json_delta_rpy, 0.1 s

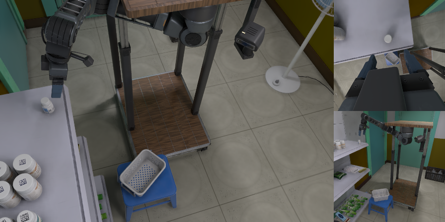R 494 -566 1282, -3 -30 -95, -100 5 1, 80. Camera 1158 -447 2057, -50 22 -84, 31 95 6

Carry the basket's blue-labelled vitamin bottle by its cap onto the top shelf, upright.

{"done": true}
